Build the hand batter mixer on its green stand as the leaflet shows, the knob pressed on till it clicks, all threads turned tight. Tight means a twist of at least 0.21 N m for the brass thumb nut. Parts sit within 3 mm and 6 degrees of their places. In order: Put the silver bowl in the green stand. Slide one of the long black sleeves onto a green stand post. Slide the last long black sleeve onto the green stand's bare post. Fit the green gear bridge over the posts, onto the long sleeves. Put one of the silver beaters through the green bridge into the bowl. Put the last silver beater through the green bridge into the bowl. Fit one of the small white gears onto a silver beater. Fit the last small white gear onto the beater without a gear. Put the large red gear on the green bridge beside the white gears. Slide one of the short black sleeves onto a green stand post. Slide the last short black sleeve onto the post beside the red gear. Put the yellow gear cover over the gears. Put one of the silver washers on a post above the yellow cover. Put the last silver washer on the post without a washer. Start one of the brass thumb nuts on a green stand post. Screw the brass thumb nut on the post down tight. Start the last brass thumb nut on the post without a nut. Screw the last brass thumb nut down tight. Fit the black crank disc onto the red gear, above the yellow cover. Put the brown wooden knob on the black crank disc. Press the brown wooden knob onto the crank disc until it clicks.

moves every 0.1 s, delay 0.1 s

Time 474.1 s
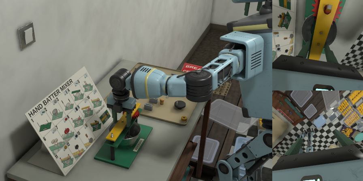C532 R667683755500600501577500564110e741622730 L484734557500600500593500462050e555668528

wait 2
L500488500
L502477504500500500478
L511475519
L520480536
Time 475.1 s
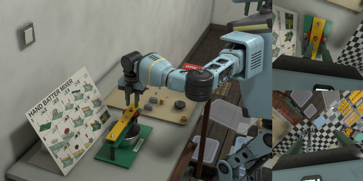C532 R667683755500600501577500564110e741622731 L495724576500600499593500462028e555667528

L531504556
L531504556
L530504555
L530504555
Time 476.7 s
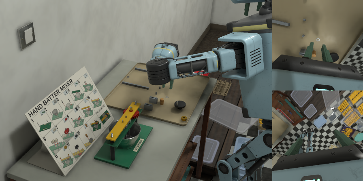C532 R667683755500600501577500564110e741623730 L541751657499600499592500460028e523685584

L499523499
L500513500
L500505500
hold
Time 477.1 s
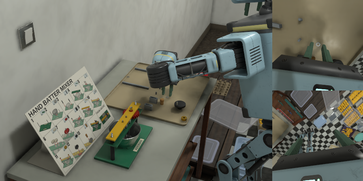C532 R667683755500600501577500564110e741623730 L541762657500600499592500460028e524689584

hold
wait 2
L500504499500501500500
L501508498500501501500
L501509498
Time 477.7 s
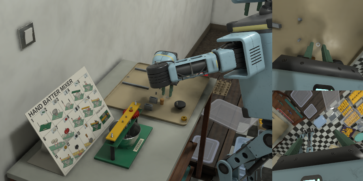C532 R667683755500600501577500564110e741623730 L541763657499600500592500460028e524690584

L501505500
L500502500
L500501500
hold
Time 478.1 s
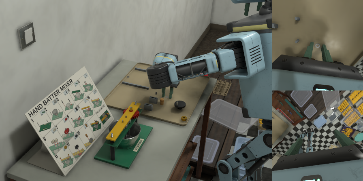C532 R667683755500600501577500564110e741623730 L542765657499600500591501460028e524691584

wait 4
L500501500
L500501500500500500484
hold
hold
hold
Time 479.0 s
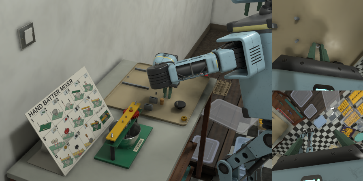C532 R667683755500600501577500564110e741623730 L542765657499600500591501460015e524691584

hold
L499501500500500500497
hold
hold
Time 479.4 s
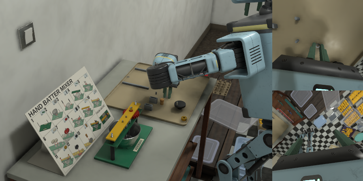C532 R667683755500600501577500564110e741623730 L542765657499600500591501460015e524691584

hold
L499488498
L498477493
L492470478
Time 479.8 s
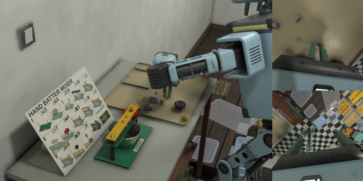C532 R667683755500600501577500564110e741623731 L541762656499600500591501460015e524690584

L486470461
L482474449
L480479445
L479481443
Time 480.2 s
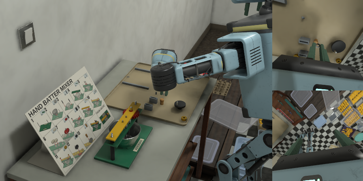C532 R667683755500600501577500564110e741623730 L535750639498600500591501460015e527682567

L479481444500499500500
L479481444
L477481444
L476481445e537485462
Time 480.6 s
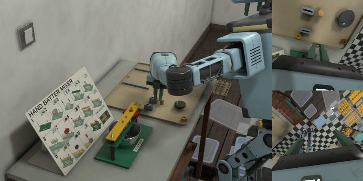C532 R667683755500600501577500564110e741623730 L525742614498600500592501460015e540671543

L474482446
L473482447500499499500
L471482447
L470482447e522495485
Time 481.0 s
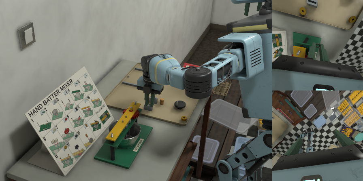C532 R667683755500600501577500564110e741623730 L515735594499600500592501461015e555665529

L468482448e517499489
L467483449e510499494
L467484449e504498498
L466483450
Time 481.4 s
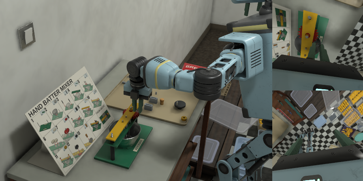C532 R667683755500600501577500564110e741623731 L499726569499600500592501461015e562664524

L465484450
L465483451500500501500e489504506
L466484452e484506509
L469488456e481503512
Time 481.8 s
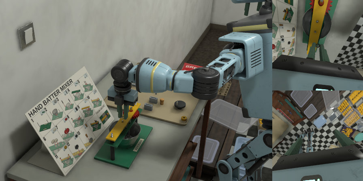C532 R667683755500600501577500564110e741623730 L484719547499600500592501462015e560664525

L474496464499499500500e482505513
L484507479e487504509
L493515492
L498514499
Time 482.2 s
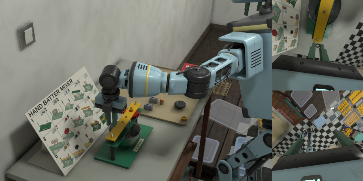C532 R667683755500600501577500564110e741622730 L475719534500600500593501462015e553665530

L500508501
hold
L500501500
hold
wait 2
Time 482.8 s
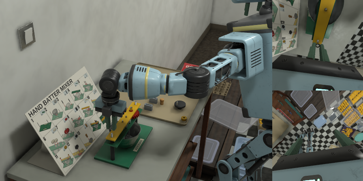C532 R667683755500600501577500564110e741622730 L475722534499600500593501462015e553666530

L500507500
L500513500499500500500
L500514500
L500511500
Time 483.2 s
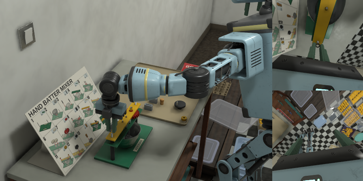C532 R667683755500600501577500564110e741622730 L475725534499600499593500462015e553666530

hold
hold
L500500500
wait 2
L500501500
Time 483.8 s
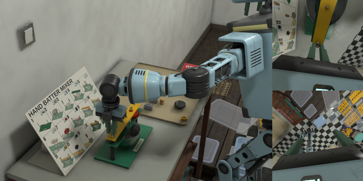C532 R667683755500600501577500564110e741622730 L475728534499600499593500462015e552666530

L500502499
L500504499
L500504500
hold
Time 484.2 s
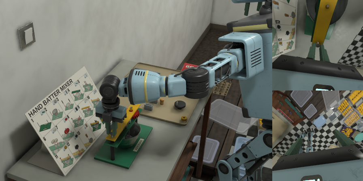C532 R667683755500600501577500564110e741622730 L475729534499600499593500462015e552666530

L500502500
hold
L500501500
L500500500
L500495500
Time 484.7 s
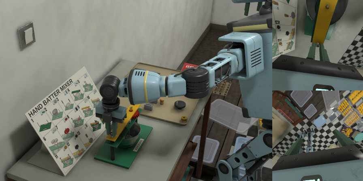C532 R667683755500600501577500564110e741622731 L475729534499600499593500462015e552666530

L500490499
L500492500
hold
hold
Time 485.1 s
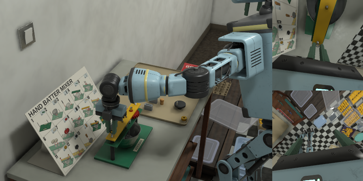C532 R667683755500600501577500564110e741622730 L475726534499600499593500462015e553666530

L500500500
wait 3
L500501500496500502500
L500501500492500503500
L500501500490500503500
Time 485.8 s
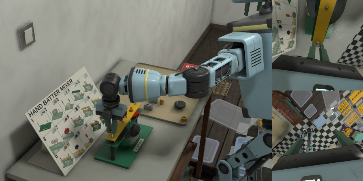C532 R667683755500600501577500564110e741622730 L475726534499600498593500462015e553665530

L499501500490500504500
L500501500490500504500e504501497
L500501500490500504500
L500501500490500504500
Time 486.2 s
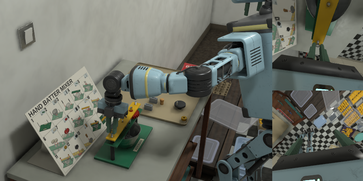C532 R667683755500600501577500564110e741622730 L475727534492598482593500462015e555664529

L500501500490500504500
L500501501491500503500
L500500501493500502500
L500500500496500501500
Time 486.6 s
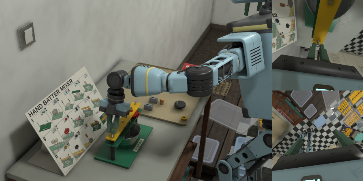C532 R667683755500600501577500564110e741623730 L475727534487594468593500462015e555663528

L500500500498500501500
hold
hold
hold
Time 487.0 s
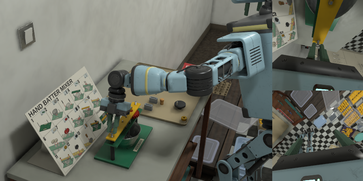C532 R667683755500600501577500564110e741623730 L475727534485592464593500462015e555663529

L500501500
L500502499
L500503499
L500503500
L500504501
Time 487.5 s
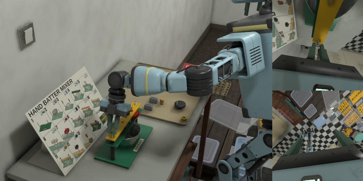C532 R667683755500600501577500564110e741623730 L475728534485592464593500462015e555663529

L500504500
L500503500
hold
hold
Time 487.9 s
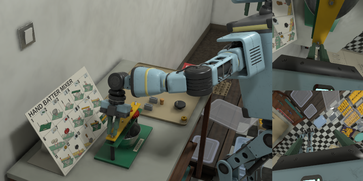C532 R667683755500600501577500564110e741623730 L475729534485592464593500462015e555663529

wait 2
L500501500
L500503500
L500505500
L500505500
L500505500
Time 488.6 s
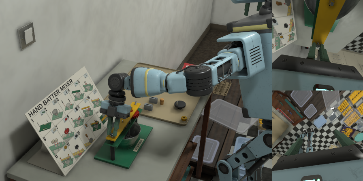C532 R667683755500600501577500564110e741623730 L475730534485592464593500462015e555663529

L500504500
hold
L500500500
hold
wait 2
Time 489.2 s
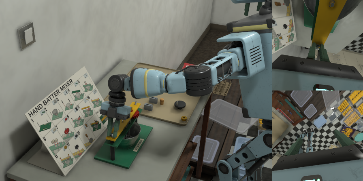C532 R667683755500600501577500564110e741623730 L475732534485592464593500462015e554663529

hold
hold
L500500500500500500512
hold
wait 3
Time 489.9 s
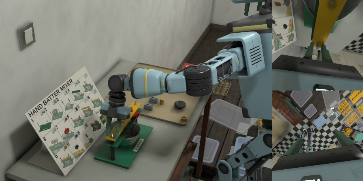C532 R667683755500600501577500564110e741623730 L475732534485592464593500462027e554663529

hold
L500488500
L500476503500499500500
L501473517502493499500
L502477533503486499500
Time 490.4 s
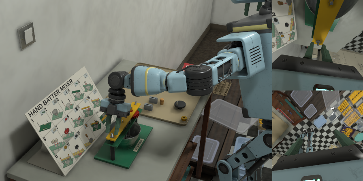C532 R667683755500600501577500564110e741623730 L475727535485592464593500463027e555662529

L502489545504481499500
L503501551504478499500
L503506554505476499500
L503506555505476500500
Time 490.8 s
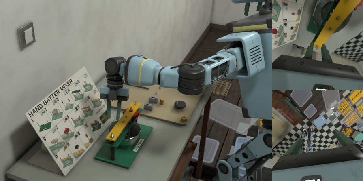C532 R667683755500600501577500564110e741623730 L476721549494594467599501484027e547665535

L502506555505476501500
L502506555505476501500
L502506555505476501500
L502506554504477502500
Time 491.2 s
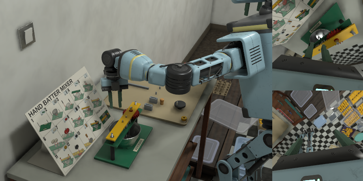C532 R667683755500600501577500564110e741623730 L478724573504596474598501519027e538671545

L502507554504477502500
L501506555504476503500
L501506555504476504500e486508527
L501506555504476504500e488505526
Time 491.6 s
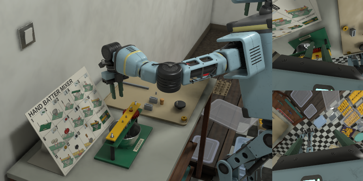C532 R667683755500600501577500564110e741623730 L479727600510598484583501556027e531676557

L501506555504477504500
L501506554503477504500
L500506554503476504500
L500506554503476505500
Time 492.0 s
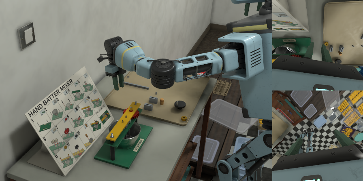C532 R667683755500600501577500564110e741623730 L480729623508599492559502581027e525679569

L500507554502476505500
L500511552502477505500
L500523547501480504500
L500535539501483504500
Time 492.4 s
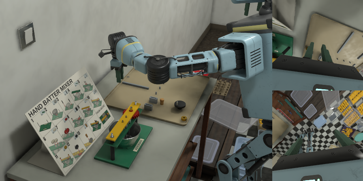C532 R667683755500600501577500564110e741623730 L480733647503600498527501596027e522682585

L500543525500489503500
L500543511500494502500
L500534503
L500523500
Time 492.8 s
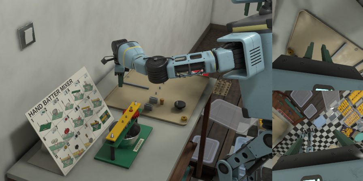C532 R667683755500600501577500564110e741623730 L480747658500600498510502599027e523690595

L499511500
hold
L500500500
hold
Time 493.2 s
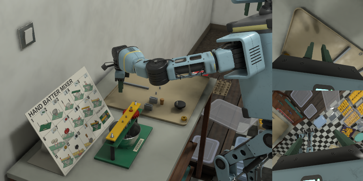C532 R667683755500600501577500564110e741623730 L480756659499600498509502600027e523692596

B500500499
B500502490
B501506475
B502511458
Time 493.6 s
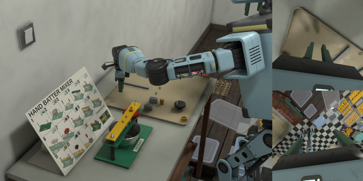C532 R668683755500600501577500564110e742623730 L480756659499600498509502600027e523692597

B503514444
B504515436
B504516435
B503515440
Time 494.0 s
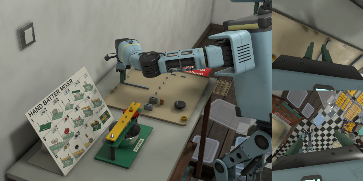C532 R683683750500600501586500551110e752623714 L483756685499600499525501597027e515692616

B502512450
B502508464
B501504482
hold
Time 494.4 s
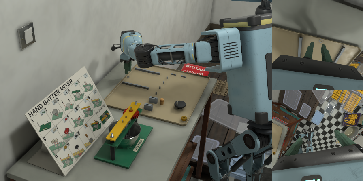C532 R697683742500600501593500537110e759623696 L489756709499600499540502592027e511692636

hold
hold
hold
L500500500
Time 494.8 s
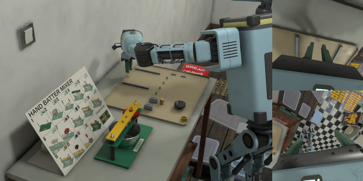C532 R698683742500600501593500536110e760623696 L490756711499600499540502592027e511692637

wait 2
L500500499
L500501498501500499500
L499508498
L499514499
